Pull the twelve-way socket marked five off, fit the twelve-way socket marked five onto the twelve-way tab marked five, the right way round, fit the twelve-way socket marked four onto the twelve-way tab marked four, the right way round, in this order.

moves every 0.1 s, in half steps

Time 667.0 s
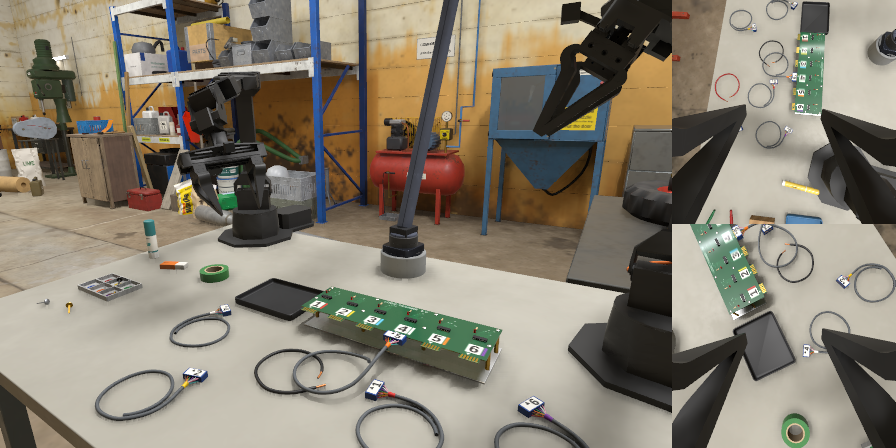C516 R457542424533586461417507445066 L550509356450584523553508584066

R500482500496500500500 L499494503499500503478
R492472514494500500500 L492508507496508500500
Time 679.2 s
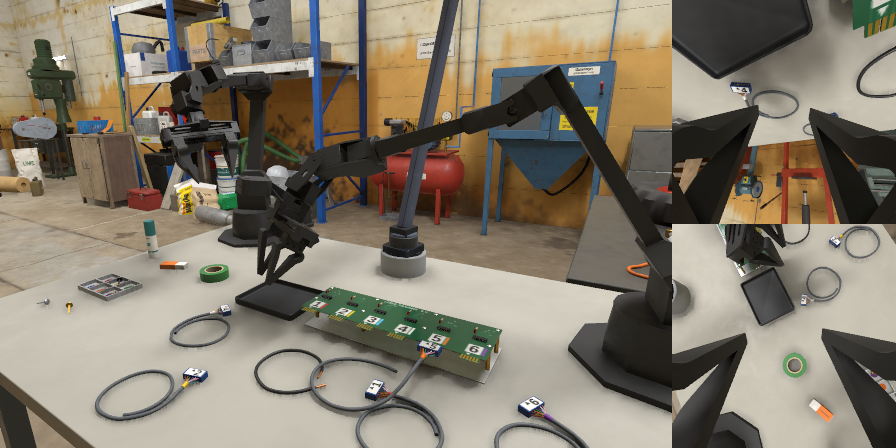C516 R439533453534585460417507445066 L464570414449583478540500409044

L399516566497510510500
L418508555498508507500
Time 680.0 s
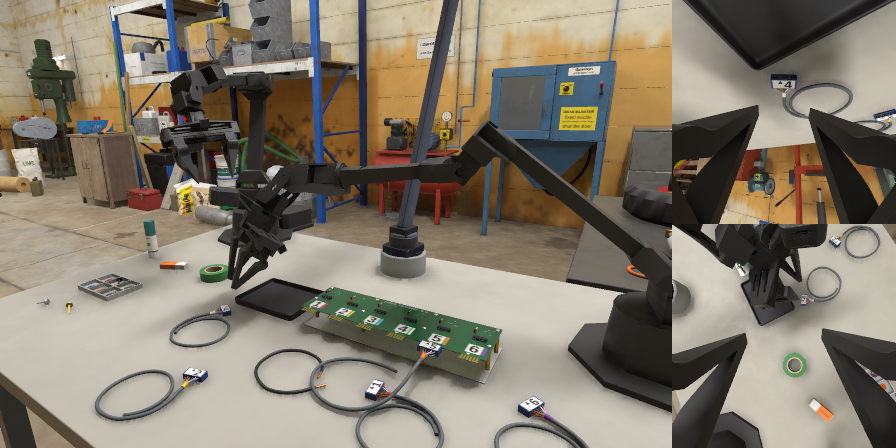C516 R439533453534585460417507445066 L449576423446581479536499407044

L465514486504492509500
L458528484504490511500
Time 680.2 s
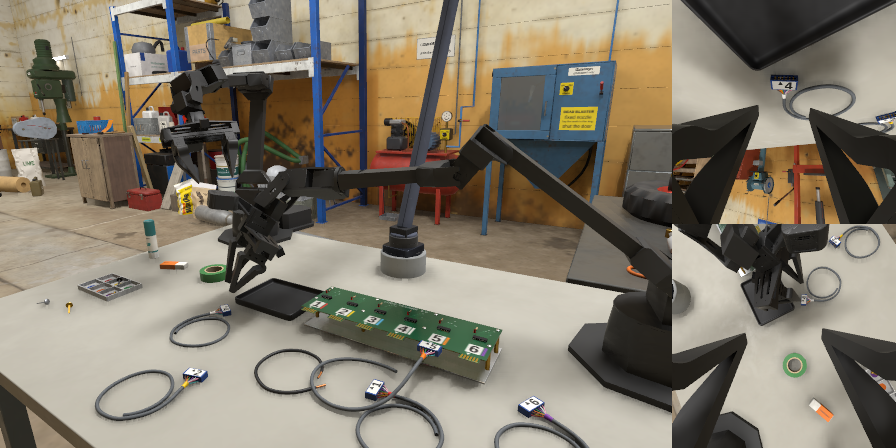C516 R439533453534585460417507445066 L447578423445581478537500407044

L465536486503492507500
L477534491
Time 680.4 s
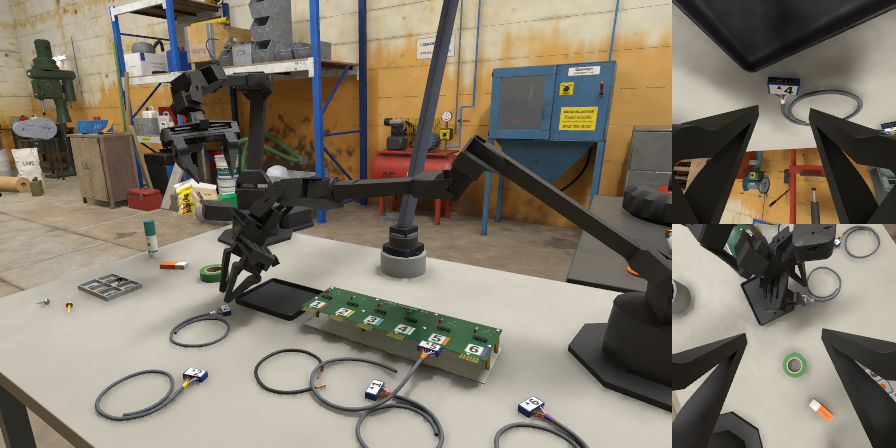C516 R439533453534585460417507445066 L445581421445581477539501408044

L486522497
L489508498
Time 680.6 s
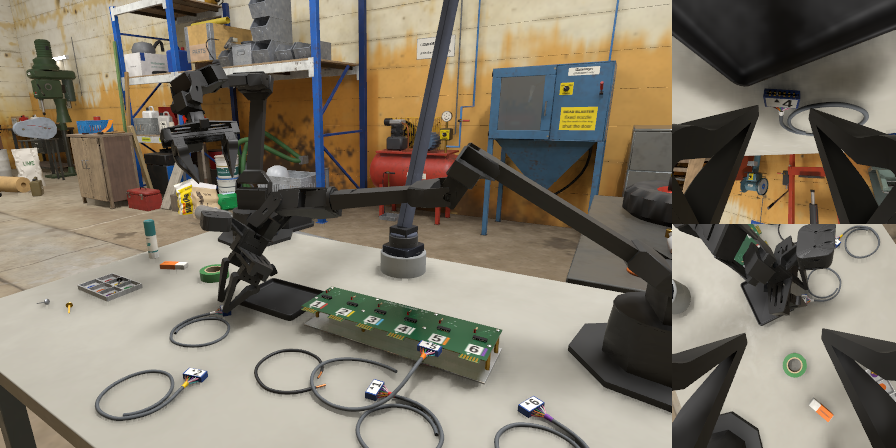C516 R439533453534585460417507445066 L444586421445580477540501409044

hold
hold
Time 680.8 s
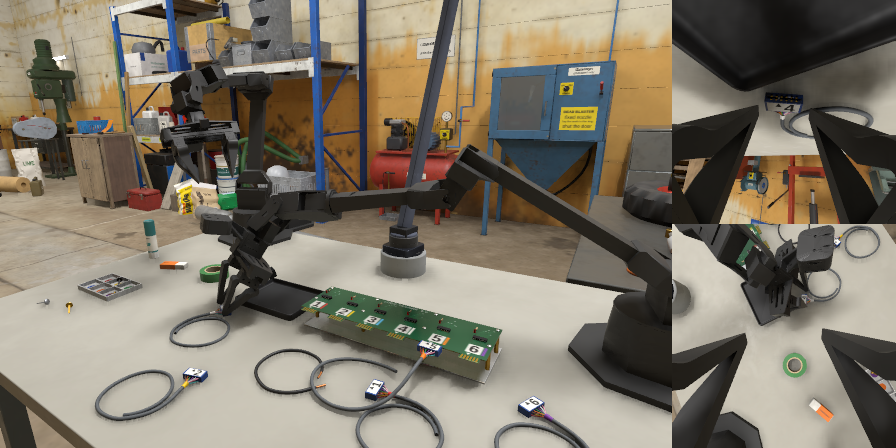C516 R439533453534585460417507445066 L444587421445580477540501409044

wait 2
L494474502501500504500
L496462506503502503500
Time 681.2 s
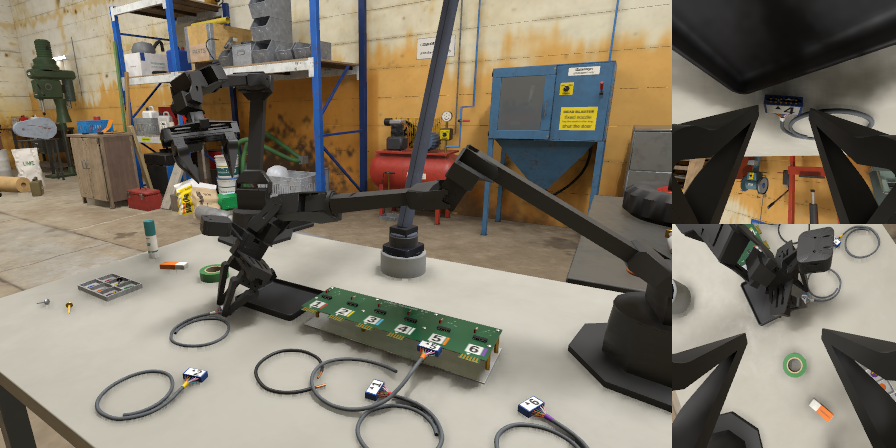C516 R439533453534585460417507445066 L444587421445580477540502409044

L497458508
hold
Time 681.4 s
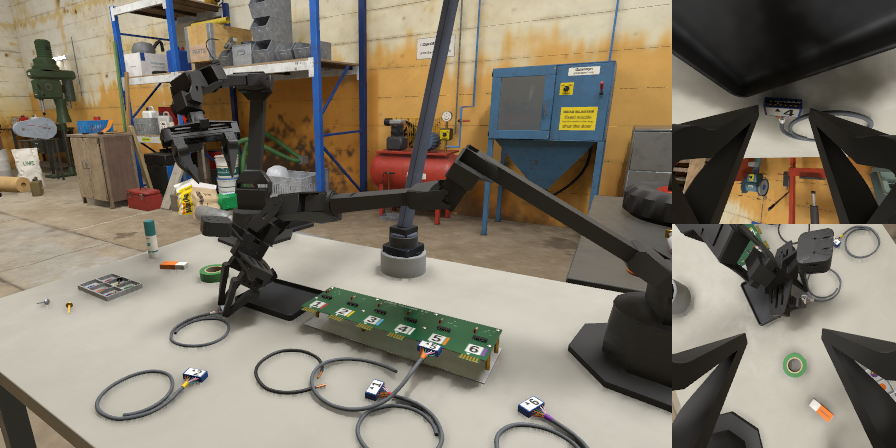C516 R439533453534585460417507445066 L444588421446581477540501408044

hold
hold
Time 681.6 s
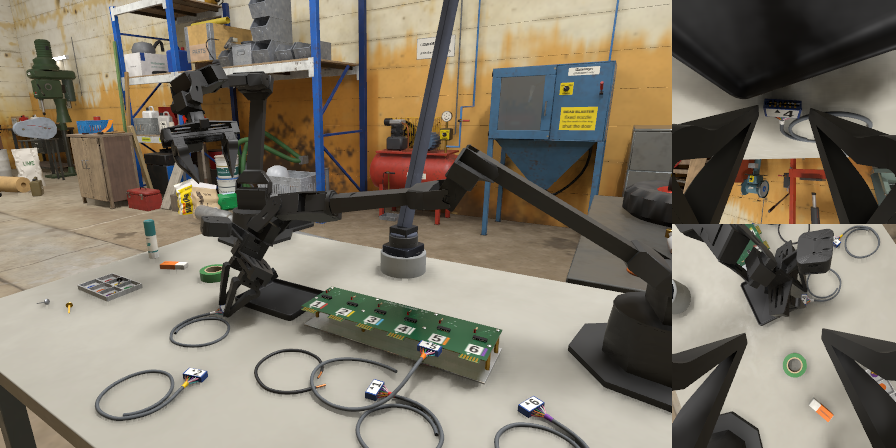C516 R439533453534585460417507445066 L445588421446581477540501408044

L489454504503500507460
L489454504503500507460
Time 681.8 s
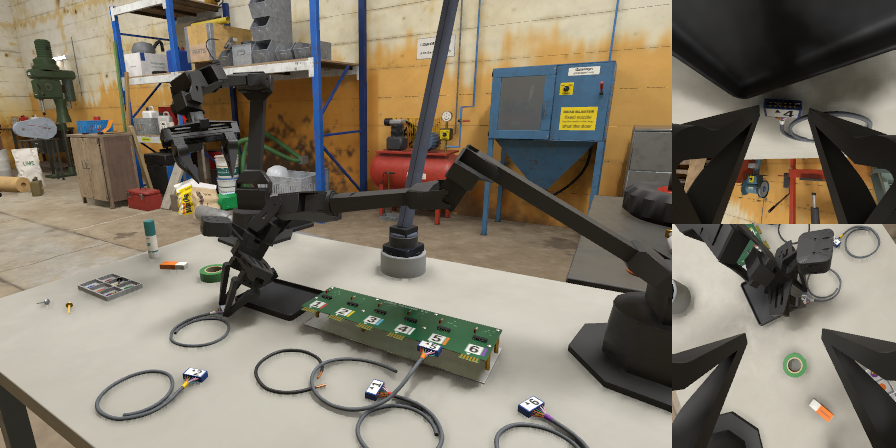C516 R439533453534585460417507445066 L445588421446581477540501408043

L489456504503500507462
hold
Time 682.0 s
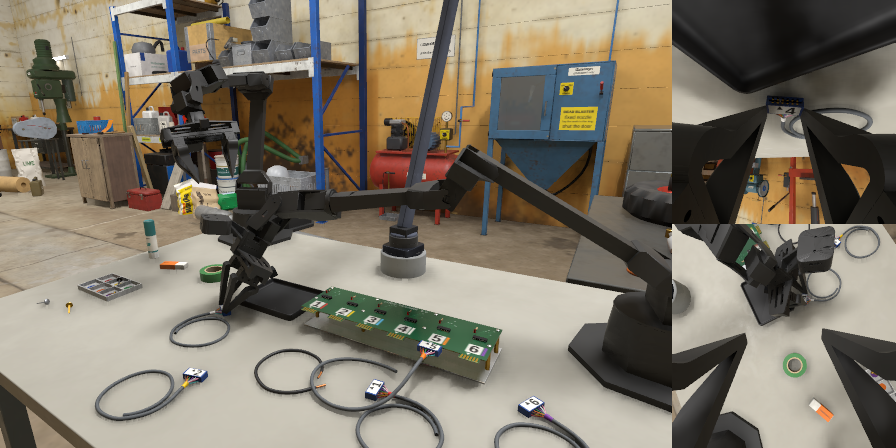C516 R439533453534585460417507445066 L444587421446581478540501408030

hold
L493464503
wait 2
L494482502501500504500
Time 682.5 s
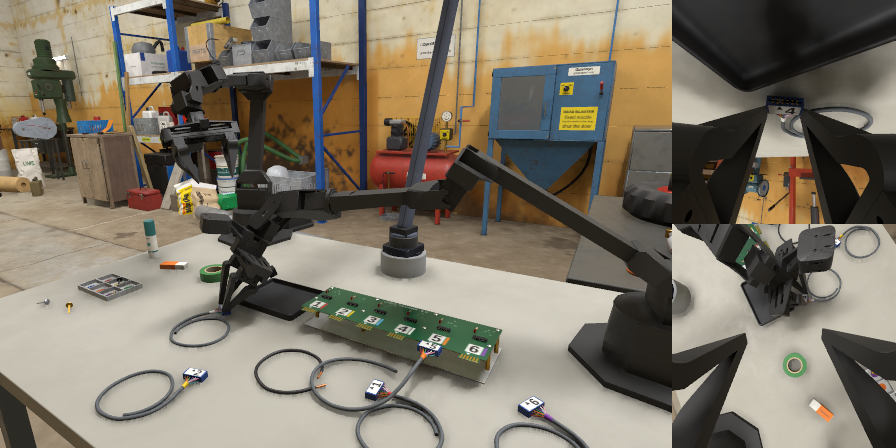C516 R439533454534585460417507445066 L444587421446581478540501408029

L496496501501500502510
L497502499500500500508
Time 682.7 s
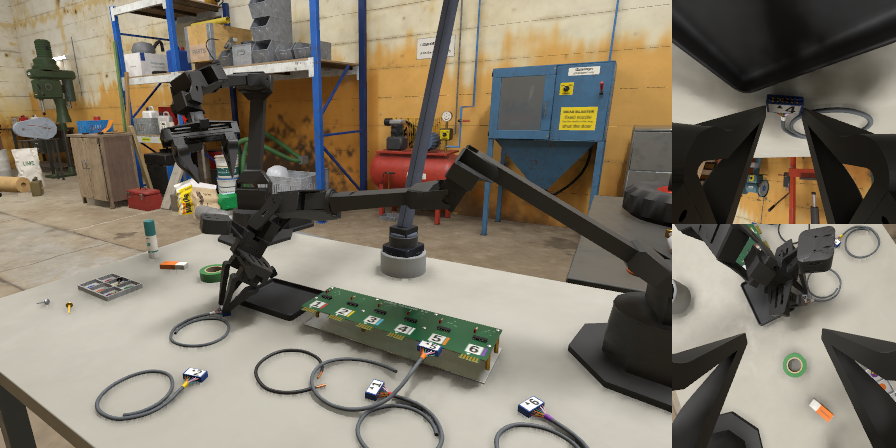C516 R439533454534585460417507445066 L444587421446581478540501408036

L497504499
L496496500
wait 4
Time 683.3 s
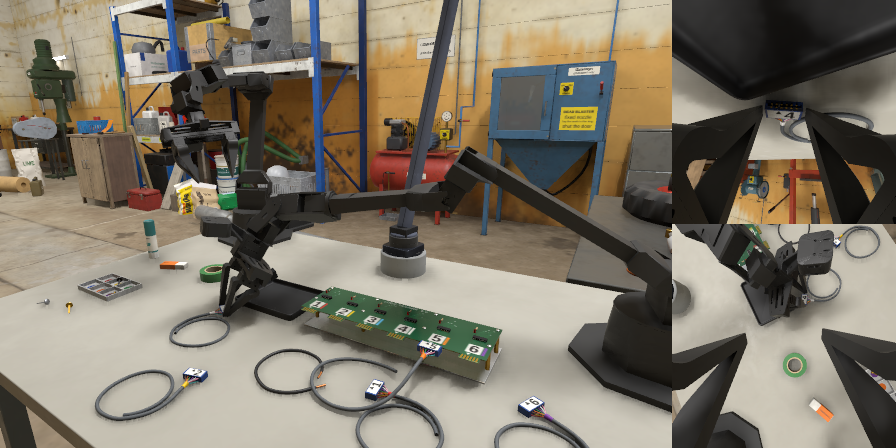C516 R439533454534585460417507445066 L445588421446581477540501408038

L496496500501500502462
hold
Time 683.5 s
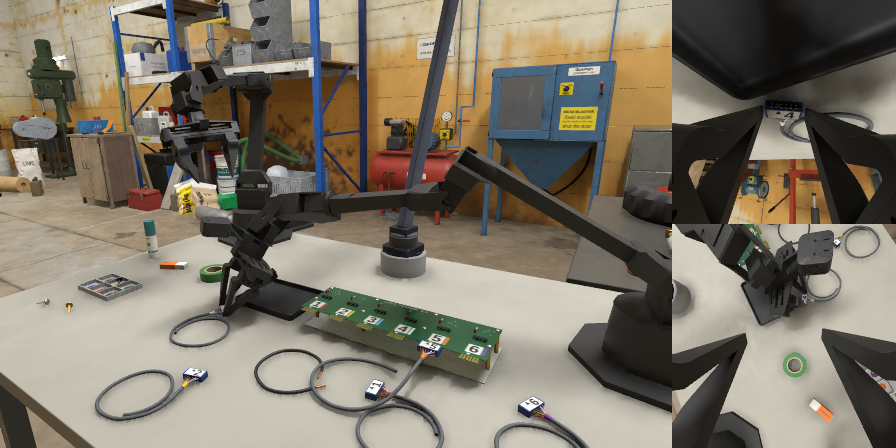C516 R439533454534585460417507445066 L445588421447581477540500408032

hold
hold
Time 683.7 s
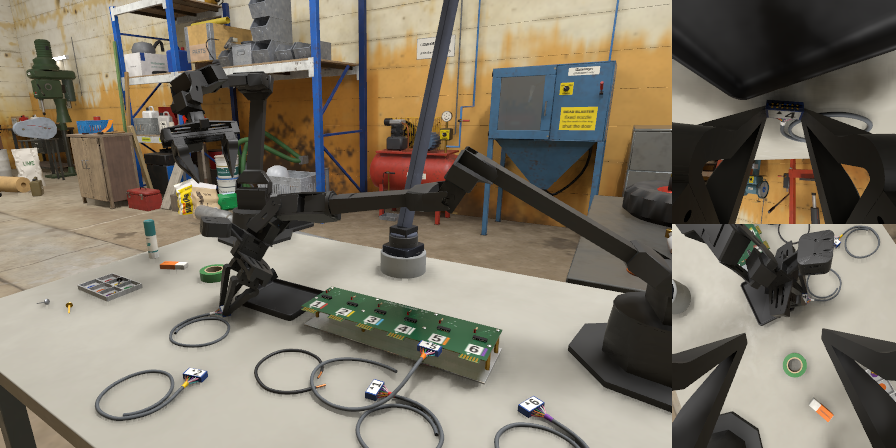C516 R439533454534585460417507445066 L445588421447581477540500408029

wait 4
L503454497501496504500
L514412491502490506500
L533370481503482507500
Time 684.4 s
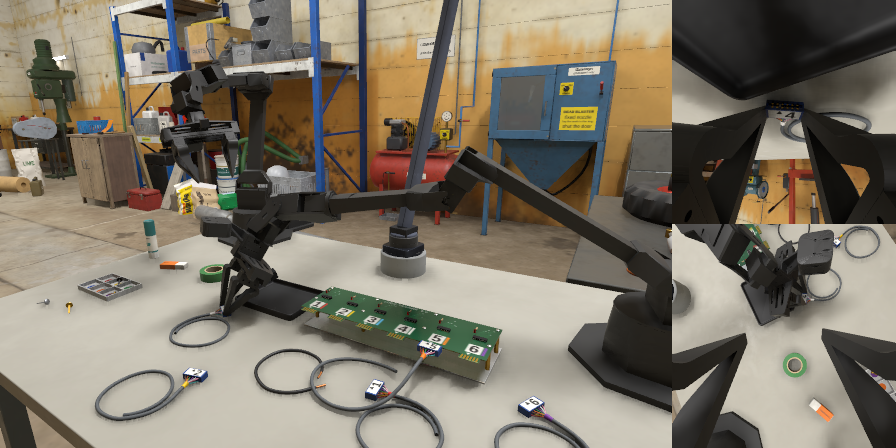C516 R439533454534585460417507445066 L445588421448582476541500409029

L551328470504476509500
L565308462506476515500
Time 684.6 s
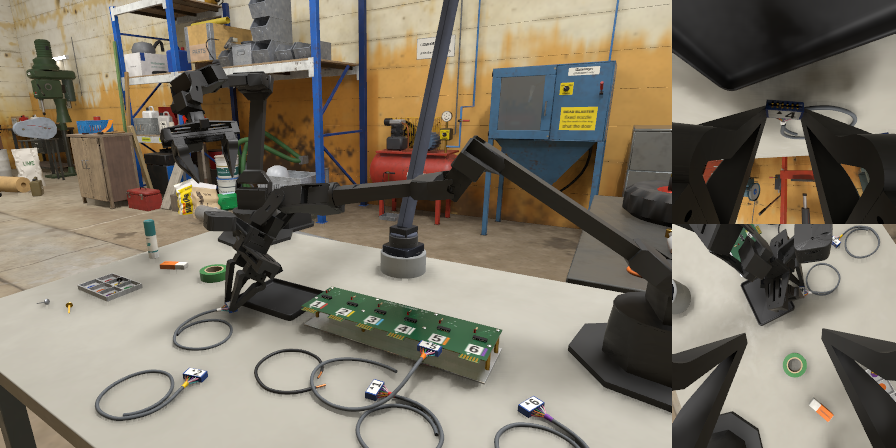C516 R439533454534585460417507445066 L449583418450582473547499412029

L580318452504476516500
L592348437503478514500
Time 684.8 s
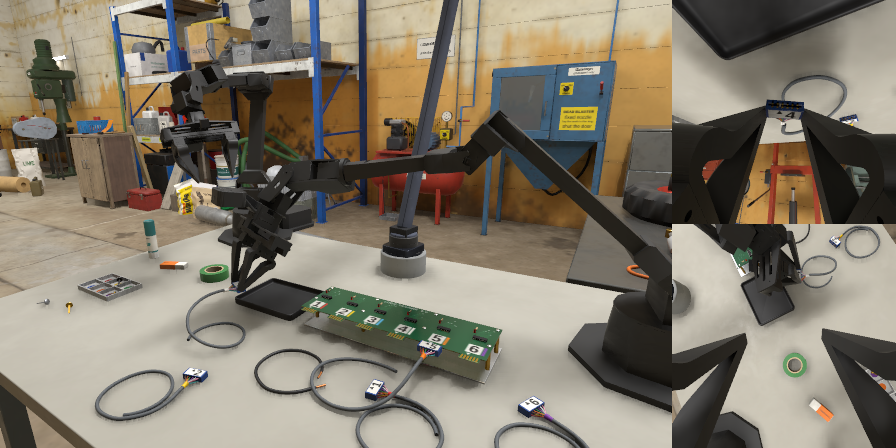C516 R439533454534585460417507445066 L455572415451582470553500415029

L600378425502478512500
L603404418502478510500
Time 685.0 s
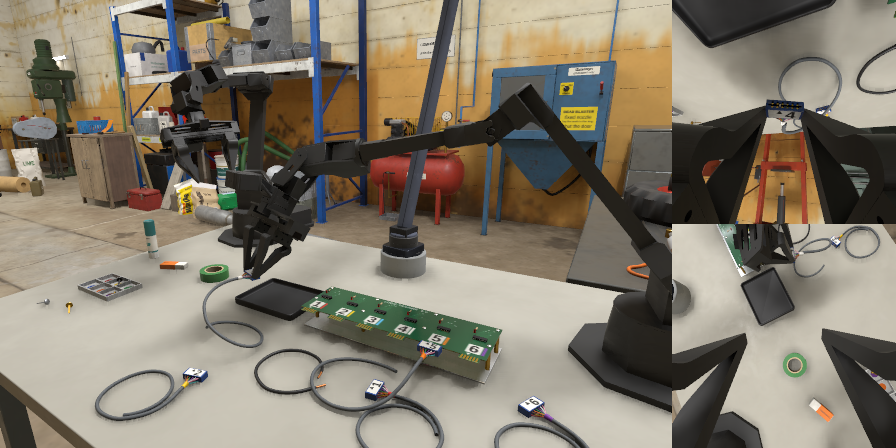C516 R439533454534585460417507445066 L463566410452581467558500418029

L606424413502478510500
L610440411502480510500
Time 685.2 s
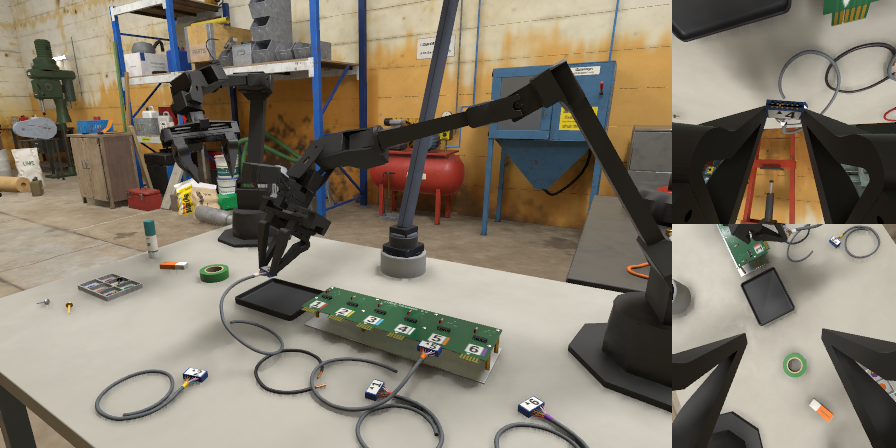C516 R439533454534585460417507445066 L469563405454581464562500421029

L613452414502480510500
L613460414502482510500
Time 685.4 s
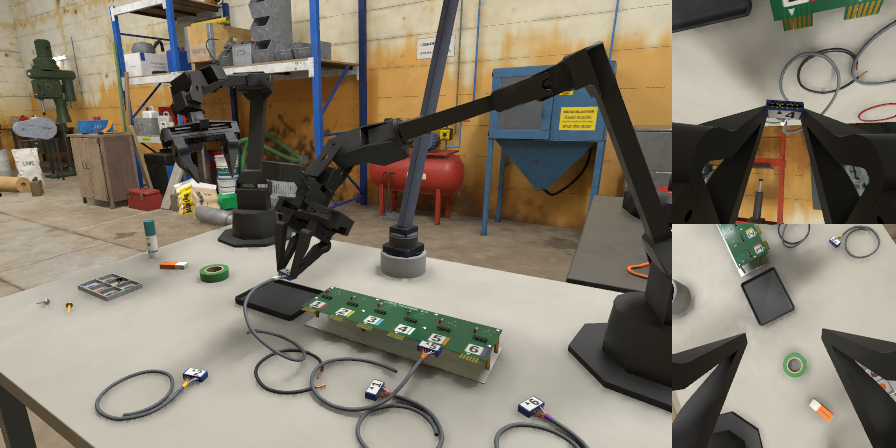C516 R439533454534585460417507445066 L480562397457581461567500426029

L614470416502482510500
L612482417502482510500
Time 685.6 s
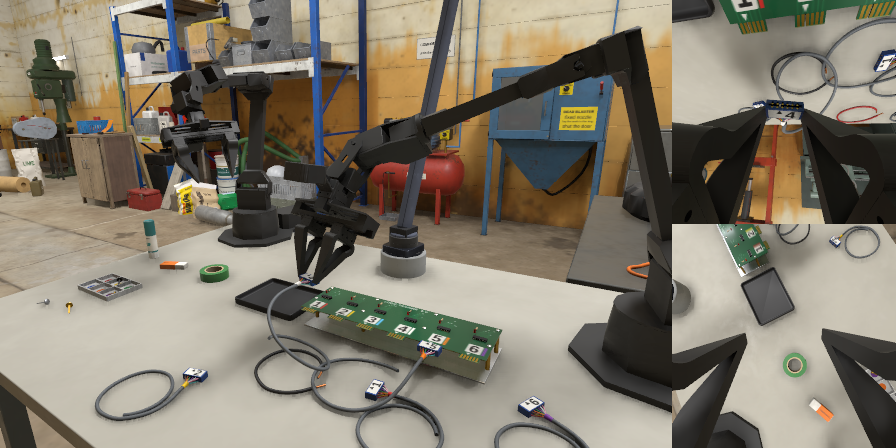C516 R439533454534585460417507445066 L488562391458581458571500429029

L609498420502482510500
L605518428502480510500
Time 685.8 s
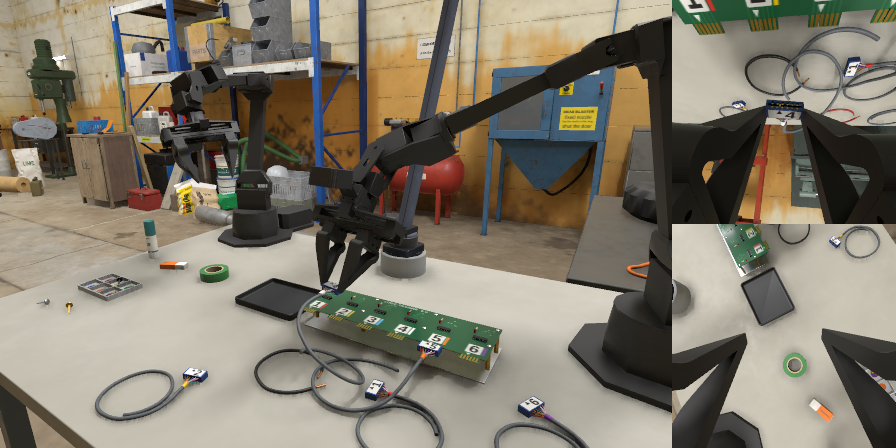C516 R439533454534585460417507445066 L497563385460581456575501433029

L601538440501480508500
L588560462500482504500
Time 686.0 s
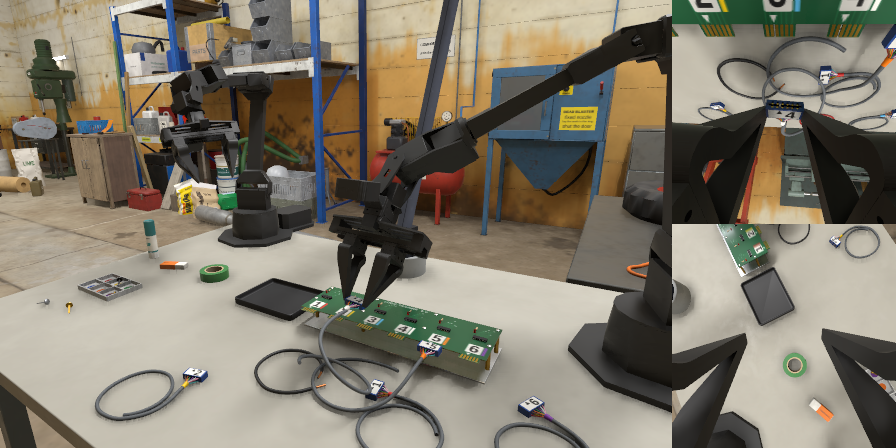C516 R439533454534585460417507445066 L505567380462580454578501438029

L568572483498488501500
L544562498498494501500
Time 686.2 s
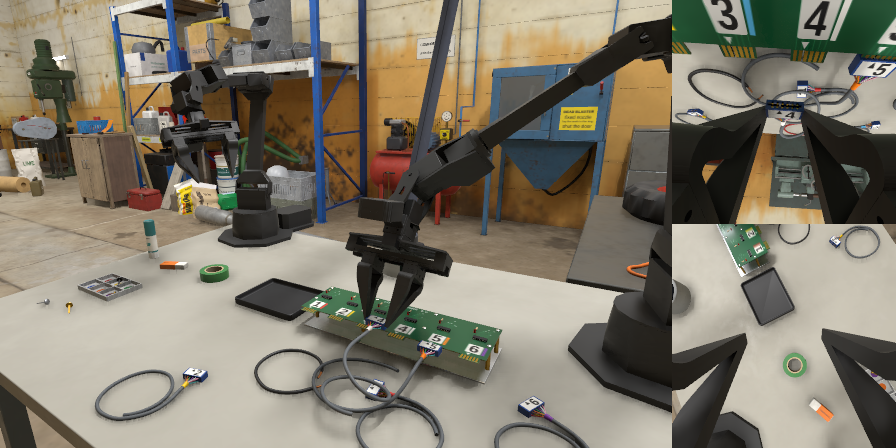C516 R439533454534585460417507445066 L512573377465580452582501442029

L524548506
L511532506
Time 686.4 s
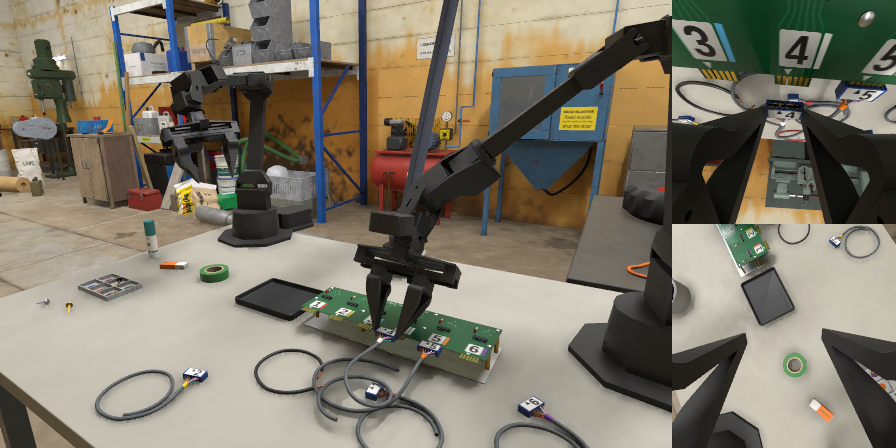C516 R439533454534585460417507445066 L514578377465580451582501443029

hold
hold
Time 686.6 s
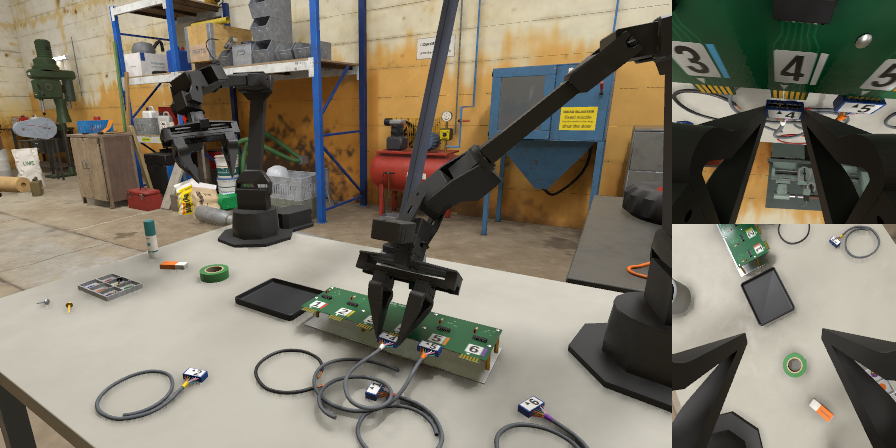C516 R439533454534585460417507445066 L515579378465580451582501443029

hold
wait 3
L501494504501498502500
